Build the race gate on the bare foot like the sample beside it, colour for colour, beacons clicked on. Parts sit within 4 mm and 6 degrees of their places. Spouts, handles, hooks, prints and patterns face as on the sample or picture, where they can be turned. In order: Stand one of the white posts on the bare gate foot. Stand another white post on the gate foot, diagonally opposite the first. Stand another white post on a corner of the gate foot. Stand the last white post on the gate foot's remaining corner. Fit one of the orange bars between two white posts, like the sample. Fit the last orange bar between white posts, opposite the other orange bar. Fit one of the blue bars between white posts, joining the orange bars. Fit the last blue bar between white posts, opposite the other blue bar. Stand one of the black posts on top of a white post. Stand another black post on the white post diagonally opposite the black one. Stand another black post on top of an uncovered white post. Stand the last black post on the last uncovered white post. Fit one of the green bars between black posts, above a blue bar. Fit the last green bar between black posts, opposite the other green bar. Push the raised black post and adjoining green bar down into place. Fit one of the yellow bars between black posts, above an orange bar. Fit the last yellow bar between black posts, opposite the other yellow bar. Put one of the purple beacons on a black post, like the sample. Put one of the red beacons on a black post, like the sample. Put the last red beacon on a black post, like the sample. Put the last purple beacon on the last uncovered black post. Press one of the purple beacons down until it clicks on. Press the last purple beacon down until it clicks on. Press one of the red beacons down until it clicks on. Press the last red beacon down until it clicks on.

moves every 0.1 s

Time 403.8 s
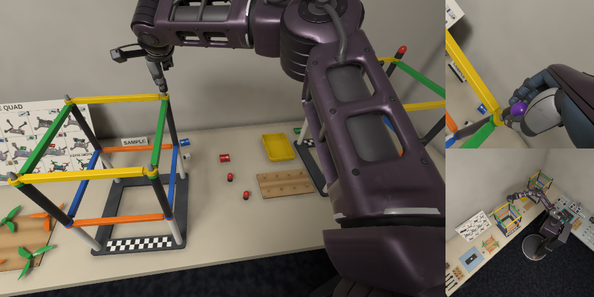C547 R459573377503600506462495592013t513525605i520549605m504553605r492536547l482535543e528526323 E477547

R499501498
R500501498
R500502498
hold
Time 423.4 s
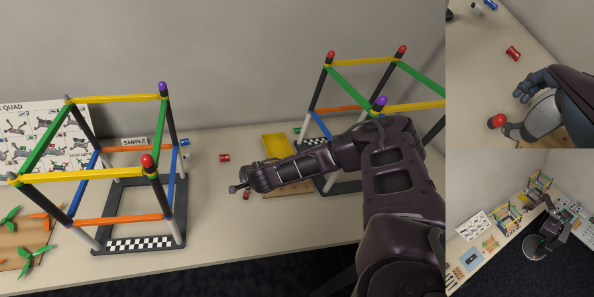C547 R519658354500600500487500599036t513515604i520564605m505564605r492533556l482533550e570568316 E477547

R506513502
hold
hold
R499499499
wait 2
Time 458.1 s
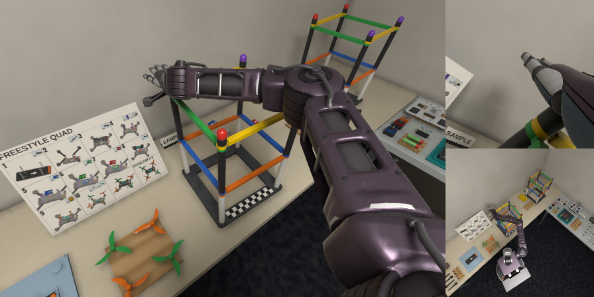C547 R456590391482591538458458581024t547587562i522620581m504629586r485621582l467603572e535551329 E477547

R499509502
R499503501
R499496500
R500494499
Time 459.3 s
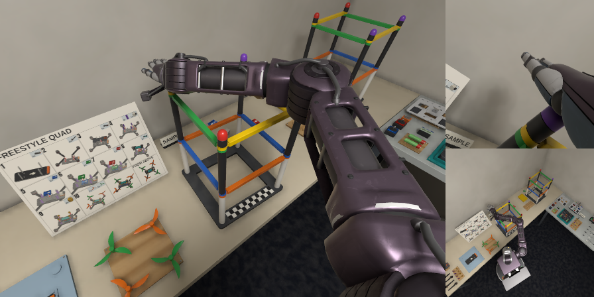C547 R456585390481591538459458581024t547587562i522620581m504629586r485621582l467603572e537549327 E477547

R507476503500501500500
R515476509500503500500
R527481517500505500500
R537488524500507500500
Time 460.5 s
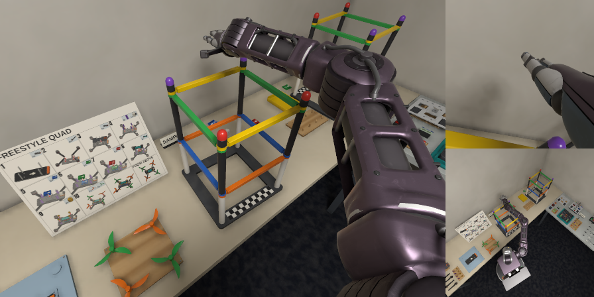C547 R498576417491591541482458589024t547587562i522620581m504629586r485621582l467603572e549545325 E477547

R527500518500505499500
R525501516501505499500
R521506513501504500500
R518511511501504500500
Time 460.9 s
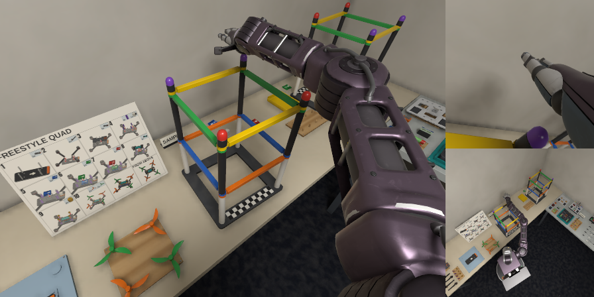C547 R507577423494591542487458590024t547587562i522620581m504629586r485621582l467603572e548547326 E477547

R512515507
R507516504500502500500
R502517501e496505500
R500515499
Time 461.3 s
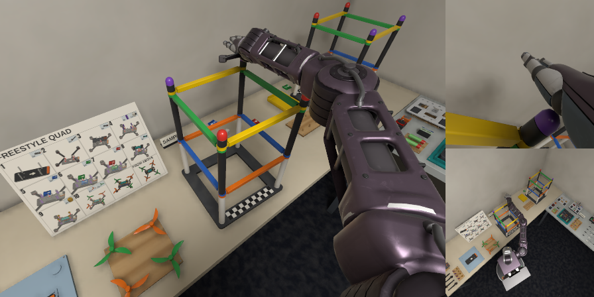C547 R511585426495591542490458590024t547587562i522620581m504629586r485621582l467603572e546550326 E477547

R499512498
R499510498
R499508498
R499507498
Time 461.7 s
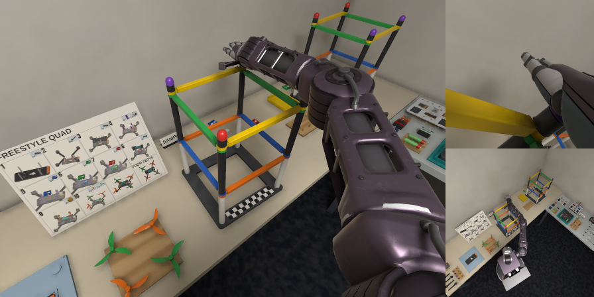C547 R511588426495591542490458590024t547587562i522620581m504629586r485621582l467603572e546552326 E477547

R500506500
R500508501
R500511503
R500514503
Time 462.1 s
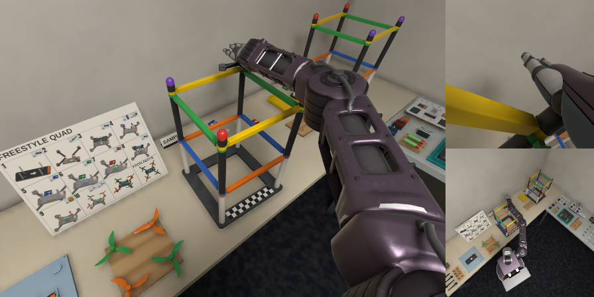C547 R511590427495591542489458590024t547587562i522620581m504629586r485621582l467603572e544553328 E477547

R500517504
R500520505
hold
R500518505
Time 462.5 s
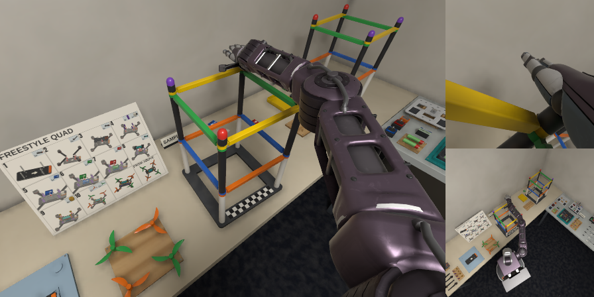C547 R511590428496591541489458590024t547587562i522620581m504629586r485621582l467603572e543554329 E477547

R500512504
R500506503
R500499501
R500494499
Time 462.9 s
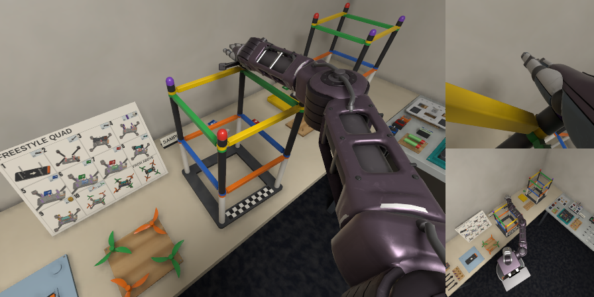C547 R511589426496591541489459591024t547587562i522620581m504629586r485621582l467603572e544552327 E477547

R499493498
R499494498
hold
hold
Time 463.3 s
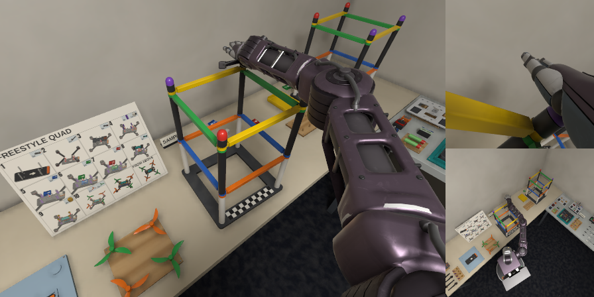C547 R511588426495591542490458590024t547587562i522620581m504629586r485621582l467603572e546552326 E477547

hold
hold
hold
R500499498
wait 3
R500497498
R500493498
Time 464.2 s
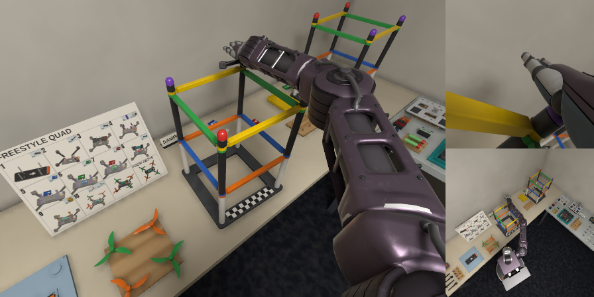C547 R511588426495591542490458590024t547587562i522620581m504629586r485621582l467603572e546552326 E477547

R500487498
R500481497
R503476492
R509475484500501500500
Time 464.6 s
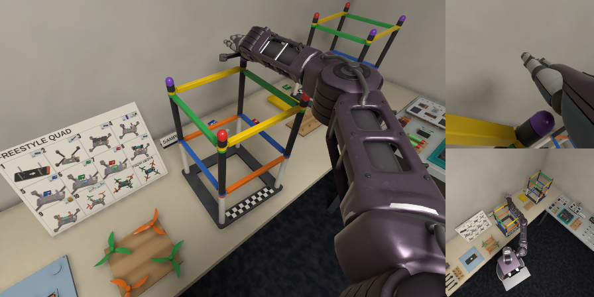C547 R512581425495591542490458590024t547587562i522620581m504629586r485621582l467603572e548549326 E477547

R518480473500502500500e540485488
R525488463500504500500
R531495455500505500500
R533498451500505500500
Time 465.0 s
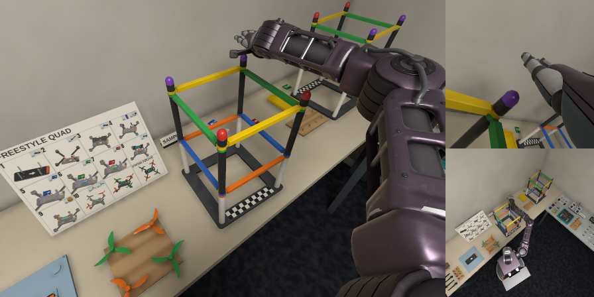C547 R521575413497590543494457590024t547587562i522620581m504629586r485621582l467603572e566544320 E477547

R533500451500504500500
R531500453499504500500
R528499457499504500500
R525499462499504500500e531501473
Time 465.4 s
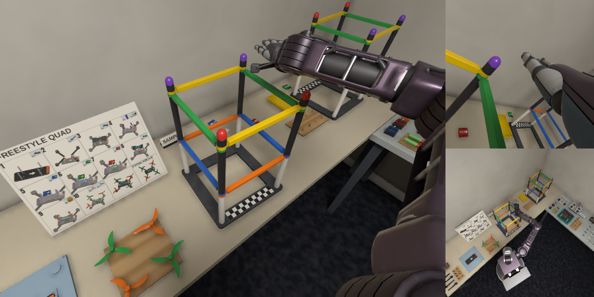C547 R532575397499590543499457590024t547587562i522620581m504629586r485621582l467603572e583546308 E477547

R522500466
R520501469499503500500
R519502472499503499500
R517503475
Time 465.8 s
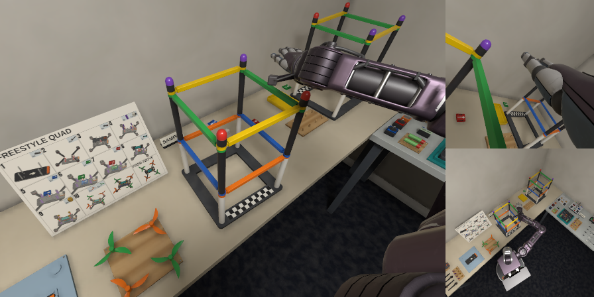C547 R541576382501590543503457590024t547587562i522620581m504629586r485621582l467603572e593548299 E477547

R514507478500502500500
R511512482
R507516488499501500500
R504518493
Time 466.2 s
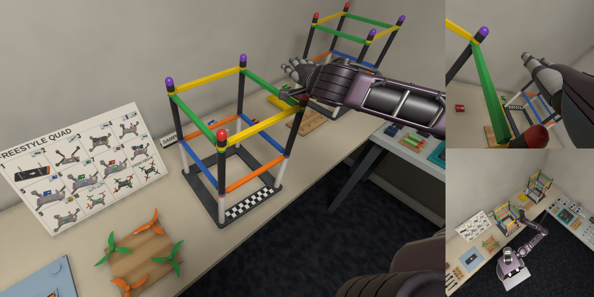C547 R546580375502590543505457590024t547587562i522620581m504629586r485621582l467603572e597550293 E477547

R501518496
R499516498
R499513499
R499509500
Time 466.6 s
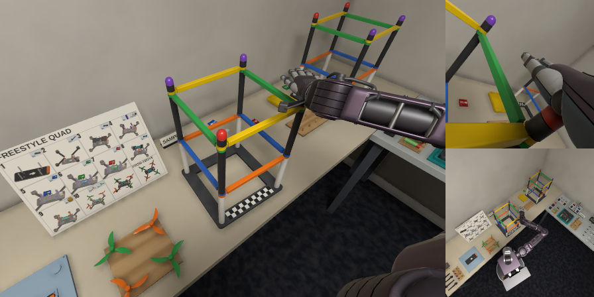C547 R547586374502591542505458591024t547587562i522620581m504629586r485621582l467603572e598551292 E477547

R499508500
R499507500
R499507500
R500508501
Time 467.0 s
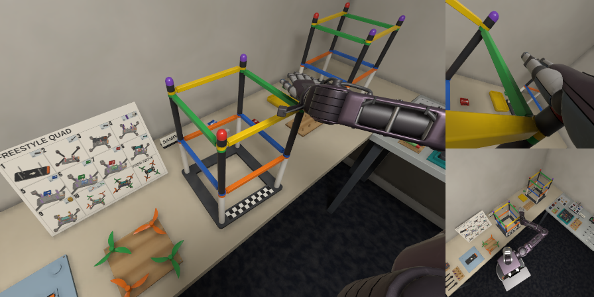C547 R547589375502591542505458590024t547587562i522620581m504629586r485621582l467603572e598552292 E477547

R500510502
R500513502
R501515503
R501517503
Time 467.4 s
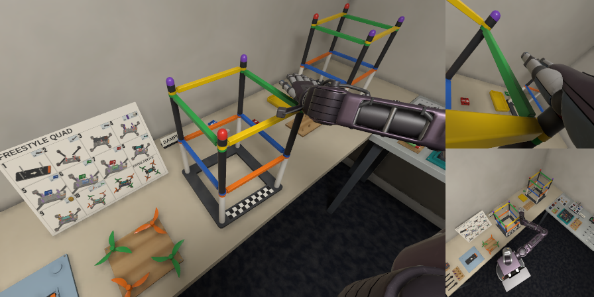C547 R547590376503591542504458591024t547587562i522620581m504629586r485621582l467603572e598552294 E477547

hold
R501515503
R502510503501501501500
R501505501
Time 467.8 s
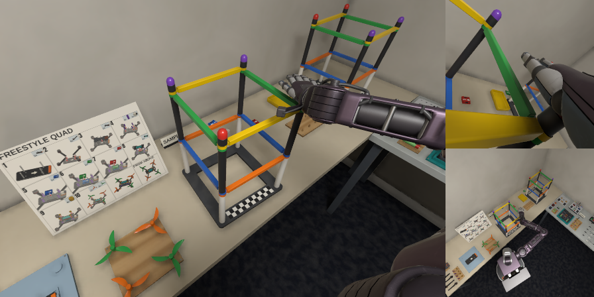C547 R547590376503591541504459591024t547587562i522620581m504629586r485621582l467603572e598552295 E477547

R500499500
R499494499
R499493499
hold
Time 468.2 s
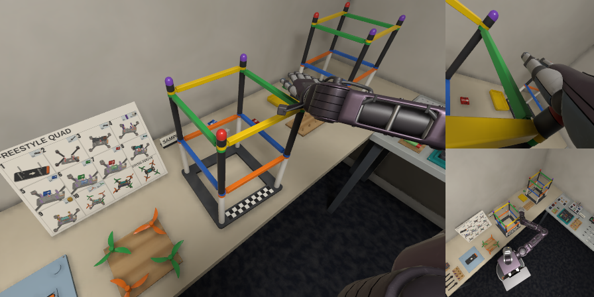C547 R547588375502591541505458591024t547587562i522620581m504629586r485621582l467603572e597552292 E477547

hold
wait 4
R499500500
hold
hold
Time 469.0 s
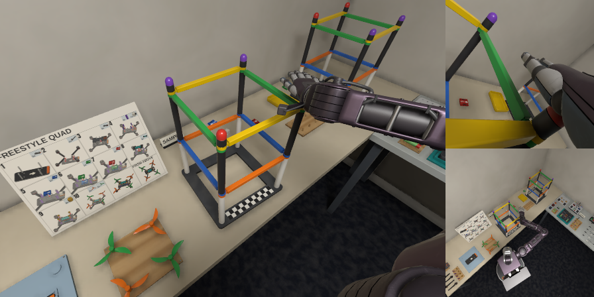C547 R547588375502591542505458590024t547587562i522620581m504629586r485621582l467603572e598552292 E477547

R498500500
hold
hold
R499497499
